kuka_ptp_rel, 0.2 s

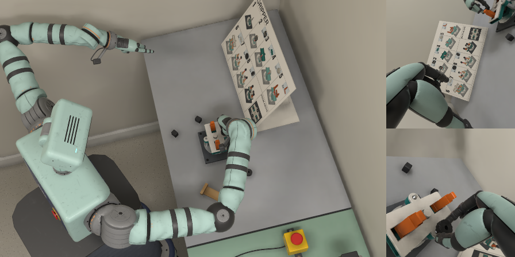R joints 71 45 -51 79 121 -80 -19, 559 -94 100, 0 3 -100, 14 99 3, 11, tips 13 24 105, 13 56 106, 5 38 53. L joints 35 104 -23 127 92 -36 8, 478 302 223, 45 8 -89, -64 73 -26, 61, tips 13 11 103, 13 -89 104, 5 -37 63. Torso joints 246. Base. Camera 74 -784 1838, 21 40 -89, 81 -59 -7

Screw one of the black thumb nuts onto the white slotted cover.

R: PTP_REL {A1 -0.29, A2 -0.03, A3 0.01, A4 0.01, A5 -0.20, A6 0.18, A7 -0.23}
R: GRIP(0.0)
L: GRIP(60.6)
